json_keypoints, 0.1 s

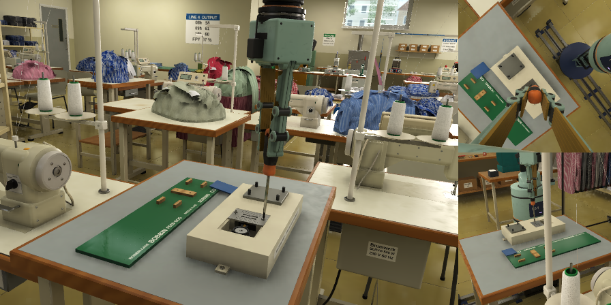R 567 -221 228, 0 0 -100, -69 73 0, 32. Base. Camera 377 505 417, 35 -90 -28, -93 -38 5
{"arm": {"points": [567.4, -221.2, 347.6, 584.9, -240.4, 227.6, 549.1, -202.5, 227.6]}, "base": [0.0, 0.0, 0.000]}

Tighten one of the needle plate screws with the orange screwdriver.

{"arm": {"points": [567.3, -221.1, 348.6, 575.8, -226.2, 228.6, 558.2, -216.7, 228.6]}}
